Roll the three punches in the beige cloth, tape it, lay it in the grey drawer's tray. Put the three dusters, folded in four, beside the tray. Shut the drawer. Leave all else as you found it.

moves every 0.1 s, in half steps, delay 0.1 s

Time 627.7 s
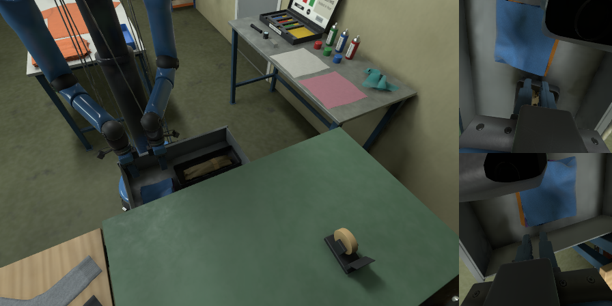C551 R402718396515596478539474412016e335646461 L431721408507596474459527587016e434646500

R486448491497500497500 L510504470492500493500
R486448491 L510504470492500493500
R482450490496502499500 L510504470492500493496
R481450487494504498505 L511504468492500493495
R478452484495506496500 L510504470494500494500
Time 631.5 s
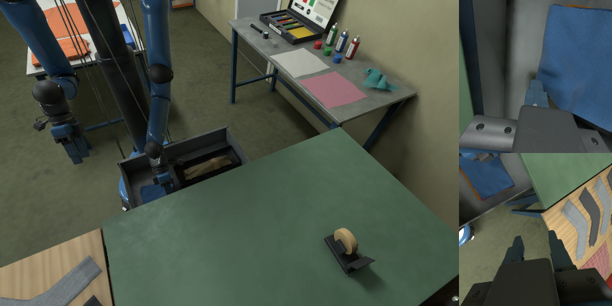C551 R376665376521587455512452413044e332648468 L441736378523584450465555576000e432643473

R500506500e501508498 L500508500e500508500
R500508500e501508498 L500508500e500508500
R500508500e500510500 L500508500e500508500
R499510502e500510500 L500508500e500510500
R499510502e500510500 L500510500e500510500
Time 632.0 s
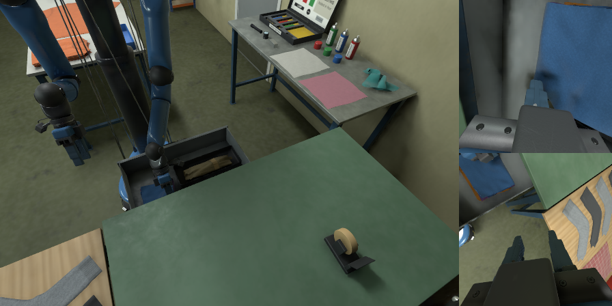C551 R376668376521587455512452413044e332650468 L441739377523584450465555576000e432645473

R500510500e501510498 L499510502e500510500
R500508500e501510498 L500510500e500510500
R500510500e501510498 L500510500e500510500
R500510500e501510498 L500510500e500510500
R500510500e501510498 L500510500e500510500
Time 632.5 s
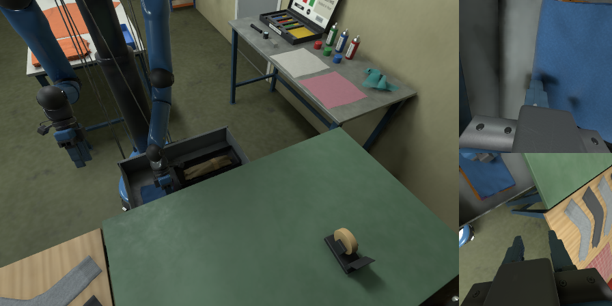C551 R376671376521587455512452413044e332653468 L440742377523584450465555576000e432648473

R500510500e501510498 L500510500e500510500
R500510500e501510498 L500508500e500510500
R500508500e501510498 L500508500e500510500
R499508502e500510500 L499510502e500510500
R499508502e500510500 L500510500e500510500
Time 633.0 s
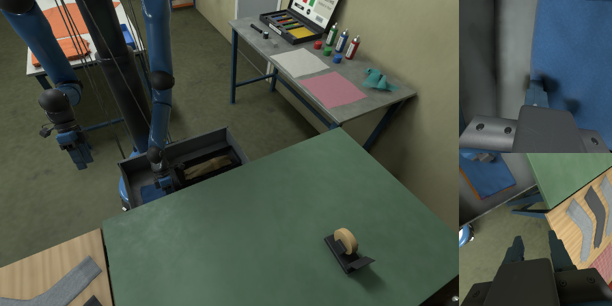C551 R376673376521587455512452413044e332656468 L440744377523584450465555576000e432651473

R500508500e501508498 L500508500e500508500
R500508500e501508498 L502508501e500508500
R500508500e501508498 L502508501e501506498
R500508500e501508498 L500508500e501506498
R500506500e501506498 L499510502e499506497
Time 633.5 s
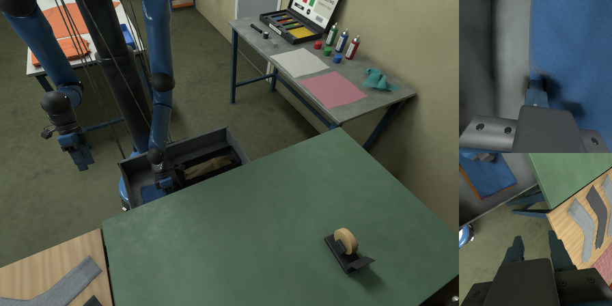C551 R376676377521587455512452413044e332658468 L441746377523584450465555576000e432653473

R500506500e501506498 L501512503e499506497
R501498498e500498500 L500500500e501498498
hold
hold
R500502500
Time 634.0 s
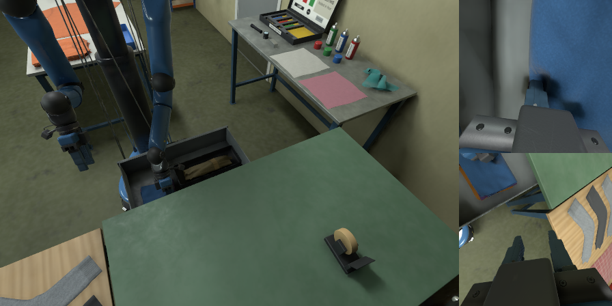C551 R376676376521587455512452413044e332659468 L440746377523584450465555576000e432654474

hold
L502502501
hold
hold
hold
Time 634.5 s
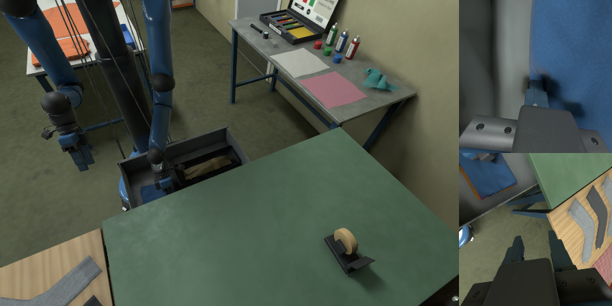C551 R376676377521587455512452413044e332659469 L440746377523584450465555576000e432654473

L499488504
L499474508502500501500
L498456512
L498444518504500501500
L497442528506500502500
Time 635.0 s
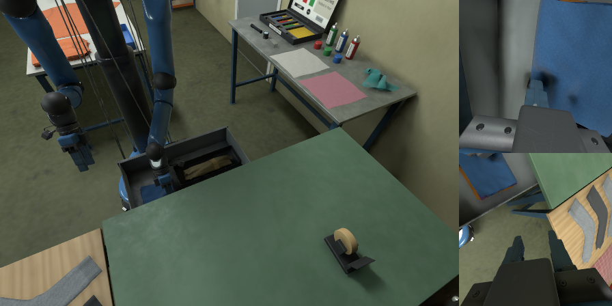C551 R376676376521587455512452413044e332659469 L440739379522584451465554577000e432655479

L499444535506500502500
L497448539506500502500
L499450542506500502500
L499458548506500502500
L500466555505498504500
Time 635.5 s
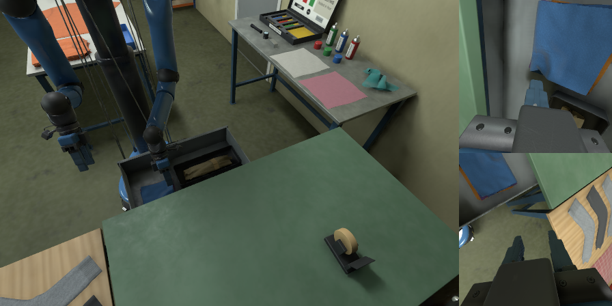C551 R376676376521587455512452413044e332659469 L440724390520587456464549580000e433658493

L502472558507498504500
L503472560508500503500
L503472560506500502500
L502472558506500502500
L502472558508500503500
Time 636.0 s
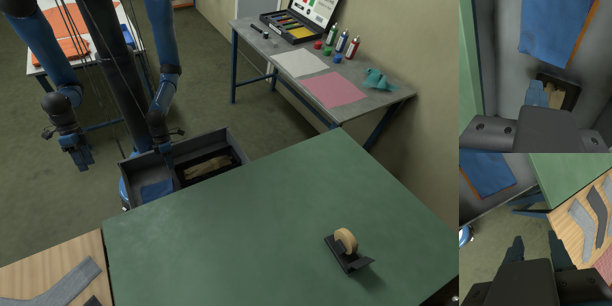C551 R376676376521587455512452413044e332659469 L440716406518590461462543582000e434659507

L501472559508500503500
L500476561505500504500
L500480561507500504500
L498490563508500503500
L497498565508500503500
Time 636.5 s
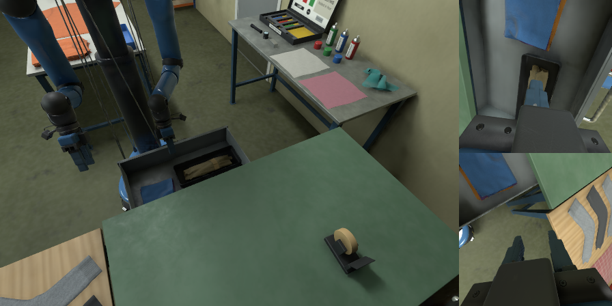C551 R376676376521587455512452413044e332659469 L440710423515593467461536585000e435658521

L496500568509500503500
L496500568509500505500
L495500566509500505500
L495500566509500503500
L494500568508500503500
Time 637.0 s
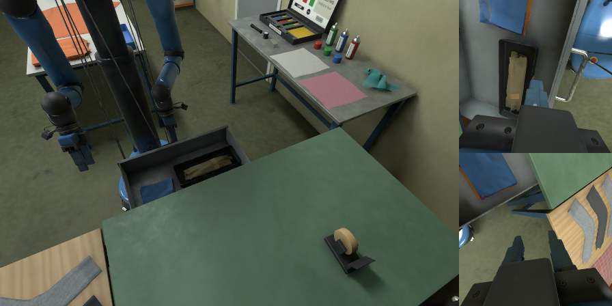C551 R376676376521587455512452413044e332659469 L439710441512596474460528587000e435654535

L496502568507500504500
L495504566509500505500
L491506564509500503500
L486514561508500503500
L483522557508500503500
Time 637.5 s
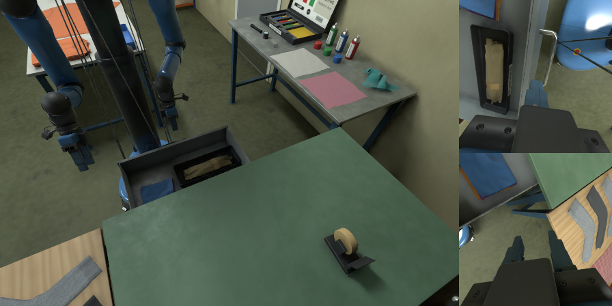C551 R376676376521587455512452413044e332659469 L438711460508598482459520589000e436648548

L484520547505500504500
L489514532503500503500
L494508517
hold
hold
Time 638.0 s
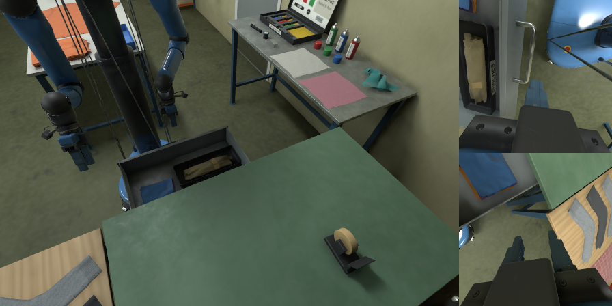C551 R376676377521587455512452413044e332659469 L435715469506599485459516590000e441644556

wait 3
L498500499
hold
hold
L501498498
hold
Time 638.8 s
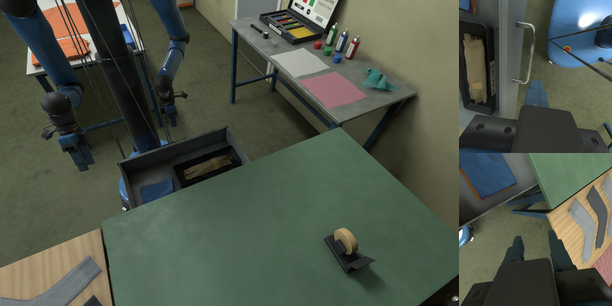C551 R376676376521587455512452413044e332659469 L434715469506599485459516590000e441644555

L500500500
L499510502502500501500
L497520501
L498530499
L498540499502500501500
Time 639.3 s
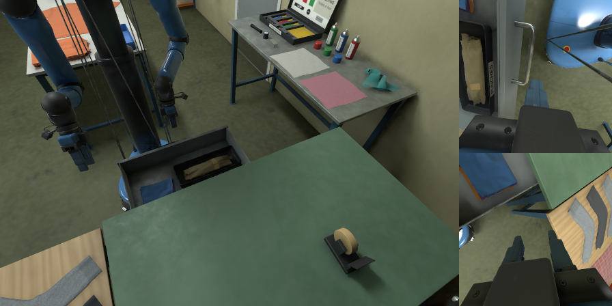C551 R376676376521587455512452413044e332659469 L434717468506599486459515590000e441644555

L498542499
L496542499
L498544499
L501544498
L501542496
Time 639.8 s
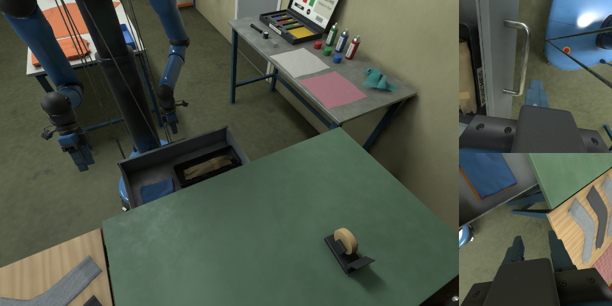C551 R376676376521587455512452413044e332659469 L434729468506599487459514590000e441646551

L501540496
L503534499
L501524498
hold
L499502502
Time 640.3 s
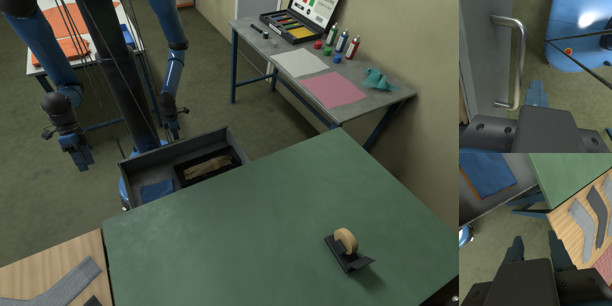C551 R376676376521587455512452413044e332659469 L434739467506599487459514590000e440648548

hold
hold
L501500496
L502500494
L504500493
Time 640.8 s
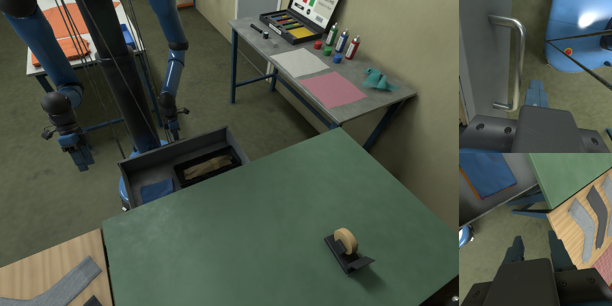C551 R376676376521587455512452413044e332659469 L434739467506599487459514590000e440648548

L505500491498500499500
L506498487
L506498487498500499500
L507500485499500497500
L508500484497500497500
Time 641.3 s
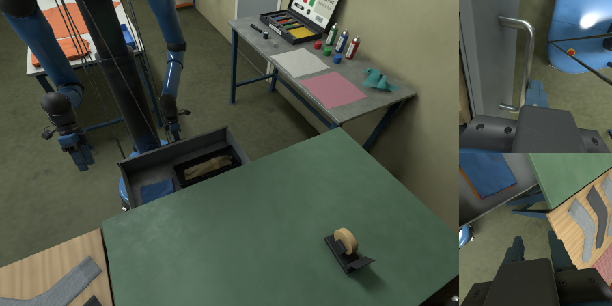C551 R376676376521587455512452413044e332659469 L435739465506599486459516590000e437649546

L510500478
L511500474496500499500
L514500471494500498500
L515500467492500497500
L517500463492500497500
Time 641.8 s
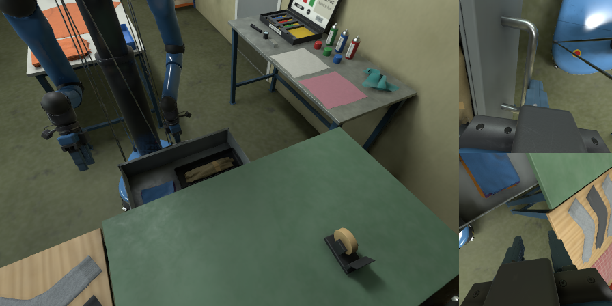C551 R376676377521586455512452413044e332659469 L438739460508598483459519589000e435651543

L517500463494500498500
L517500461493500496500
L517500461493502496500
L517500461492502497500
L517500461492500497500
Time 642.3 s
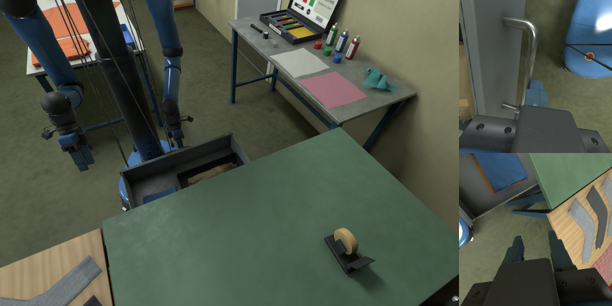C551 R376676377521587455512452413044e332659469 L442739451511597478460525588000e433653538

L517500463492500497500
L517500463492500497500
L517500463492500497500
L517500461491500495500
L517500461491500495500
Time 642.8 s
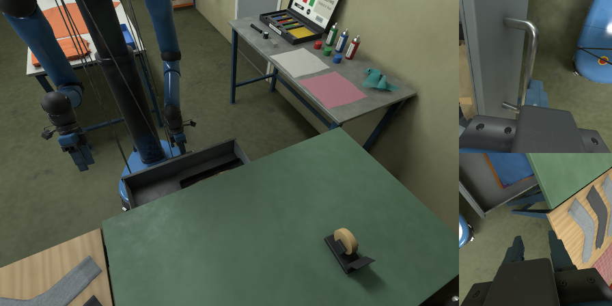C551 R376676377521587455512452413044e332659469 L447739441513595472460531586000e432655532

L517500463492502497500
L517500461492502497500
L517500463492500497500
L517498463493500496500
L517498463493500496500
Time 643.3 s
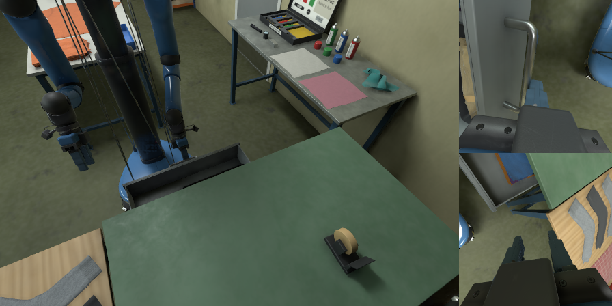C551 R376676377521587455512452413044e332659469 L451740432516592465461538584000e431657526

L517498461492500497500
L517498461492500497500
L517498463492500497500
L516498465493500496500
L516498465495500496500
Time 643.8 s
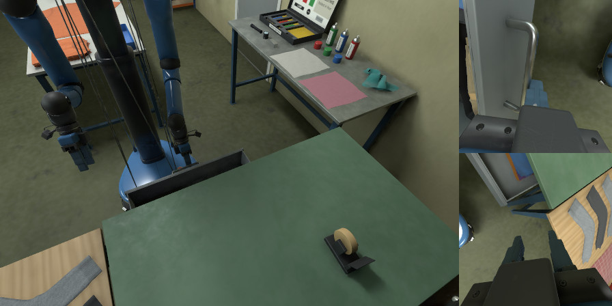C551 R376676377521587455512452413044e332659469 L456740422518590460462544581000e432658519

L517498463494502498500
L517498463492502497500
L516498465493500496500
L516498465493500496500
L516498465492500497500
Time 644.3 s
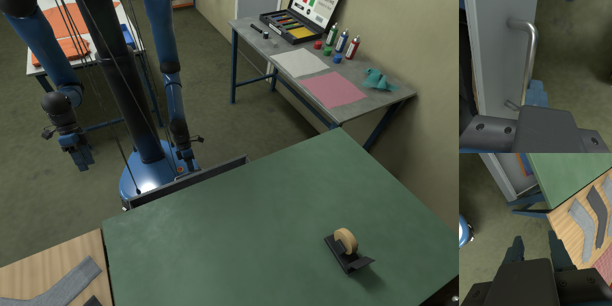C551 R376676377521587455512452413044e332659469 L460740413521587455464550579000e433659512

L517498463492500497500
L514498465495500496500
L513498467495500496500
L512498470
L511498474
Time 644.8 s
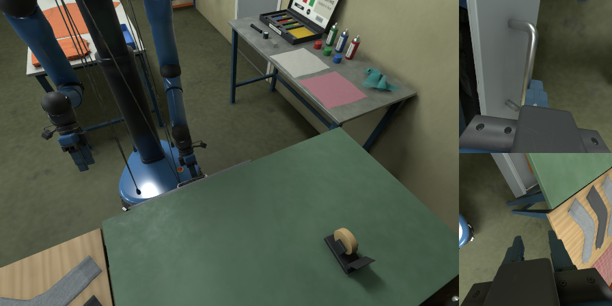C551 R376676377521587455512452413044e332659469 L464740404523584451465555576000e434659505

L510498478498500499500
L509498480496500499500
L506498483
L504498487498502499500
L504498489
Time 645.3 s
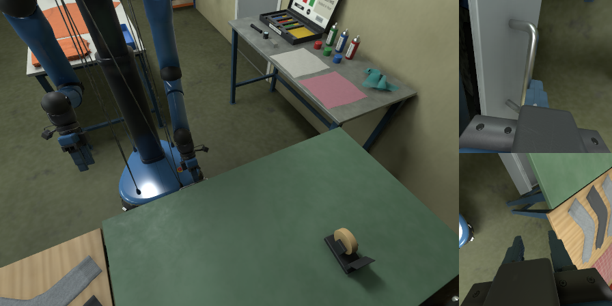C551 R376676377521587455512452413044e332659469 L467740398524583449465556575000e436659499

L503498492
hold
hold
hold
L502498494
L503498491498500499500
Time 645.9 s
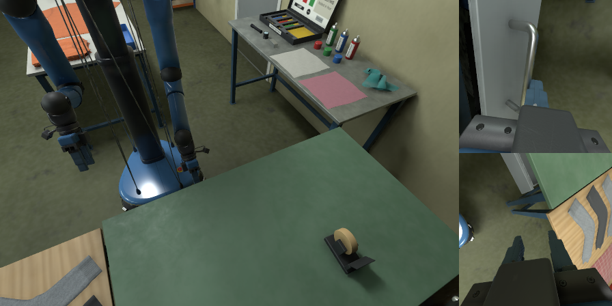C551 R376676376521587455512452413044e332659469 L468740397523583449465556575000e436659498

L504498489
L504498489
L504498487499500497500
L504498487
L504498489498502499500
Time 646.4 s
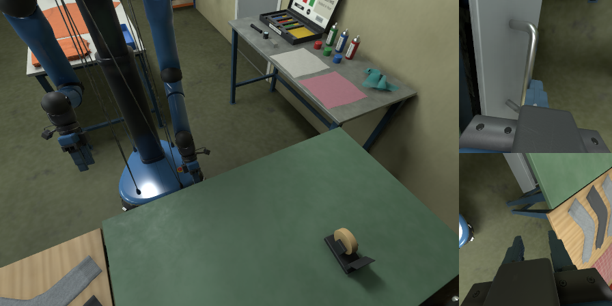C551 R376676377521587455512452413044e332659469 L469740394524582448465557574000e437659495

L503498491
L502498494
L501502496
L503502497
L503502497
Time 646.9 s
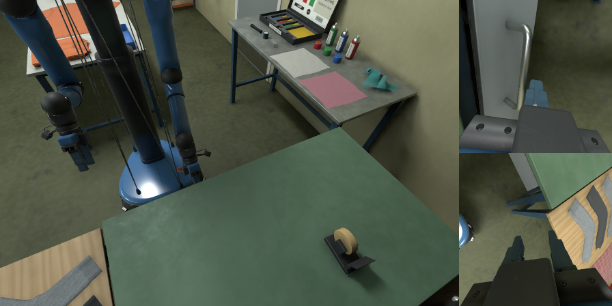C551 R376676376521587455512452413044e332659469 L470740392524581447466558574000e437658493

L501500496498500499500
L501498496
L501500496
L502500494
hold
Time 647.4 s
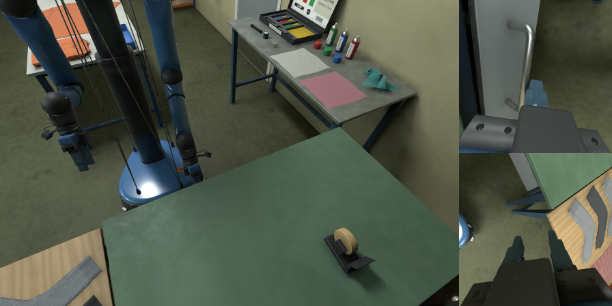C551 R376676376521587455512452413044e332659469 L471740391524581446466559574000e438658492

L503498497
L503500497
L501500496
L501500496
L502498494
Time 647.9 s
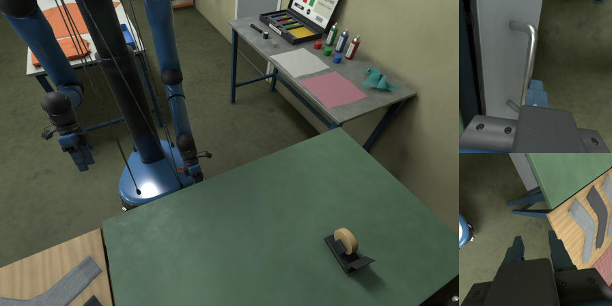C551 R376676376521587455512452413044e332659469 L471740390524581447466559574000e438658491

L503498492
L505498491
L506498489
L506498487
L501500498
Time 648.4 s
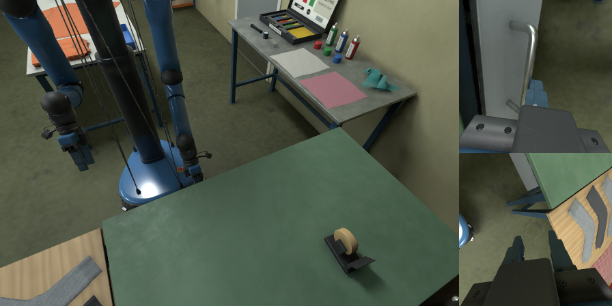C551 R376676377521586454512452413044e332659469 L471740390524581447466558574000e438658490

hold
L501500498500500500500
hold
hold
hold
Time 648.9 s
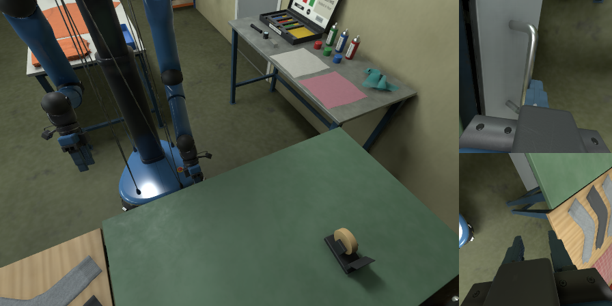C551 R376676376521587455512452413044e332659468 L471741389524581447466558574000e438658490

R500500500500500500504 L494494511
R500500500500500500509 L487492525500500500510
L482492542502500501506
R499498502500500500508 L479484550502500501517
L484470547502500501500
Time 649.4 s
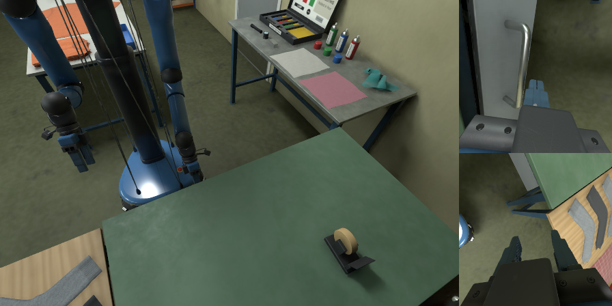C551 R376676376521587455512452413053e332659469 L469739394524582447466558574007e437659496

R500500500500500500505 L492458542504500501529
L496454537504500501500
R501500498500500500505 L496452537504500501540
L495452539504500501533
R499498502500500500505 L497452539504500501529
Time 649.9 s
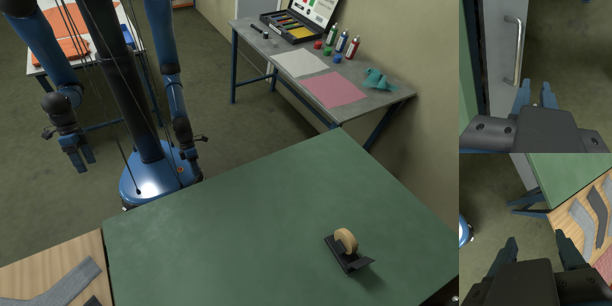C551 R376676376521587455512452413067e332659468 L466728406523583450465555576027e433659510

L501450534
R500500500500500500505 L505446529502500501509
L508444526501498503500
R500500500500500500505 L509446524501498503508
L511446523
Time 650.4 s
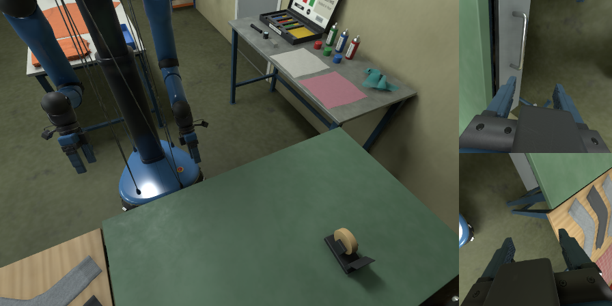C551 R376676376521587455512452413077e332659468 L467713415522585452464553577065e430658519

R500498500500500500505 L511444525502498501509
L511444525
R500500500500500500505 L509444522501498503508
L511444523
L509446522502500501504
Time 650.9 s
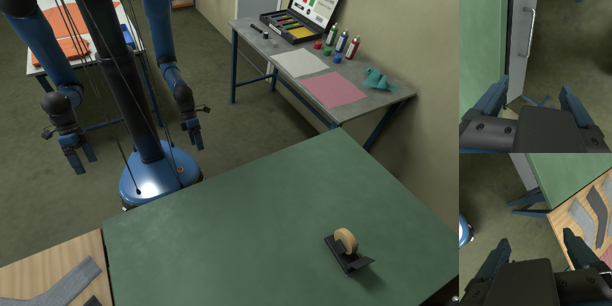C551 R376676376521587455512452413092e332659468 L470698422522585453462552577090e427657523

L508456520502500501500
L506468515
L504484508
hold
hold
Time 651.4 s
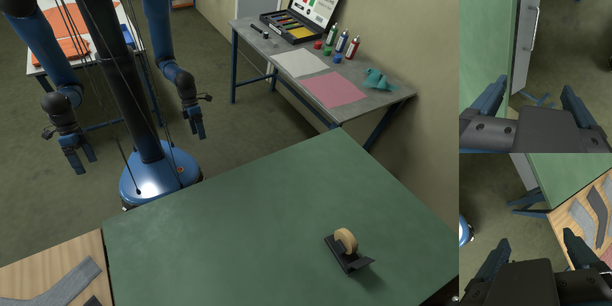C551 R376676376521587455512452413092e332659468 L472688426521586454461551577094e425657523

L501500498500498500500
hold
hold
hold
hold
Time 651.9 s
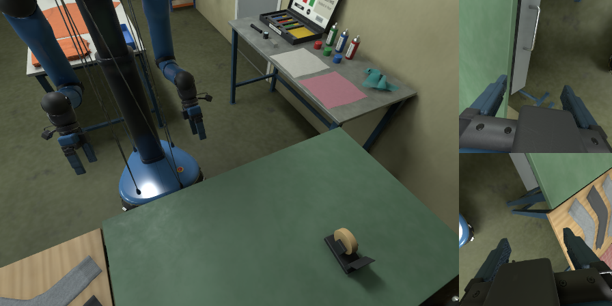C551 R376676376521587455512452413092e332659468 L472688426522586454461551577094e426657523

hold
hold
hold
hold
hold
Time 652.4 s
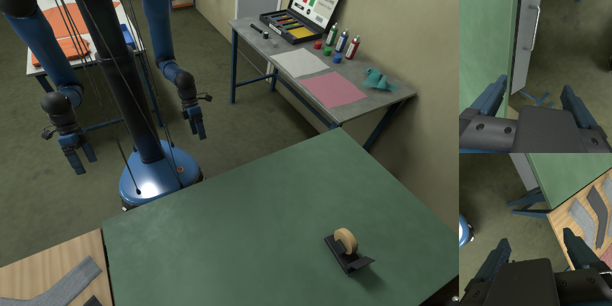C551 R376676376521587455512452413092e332659468 L472688426522586454461551577094e426657523

done
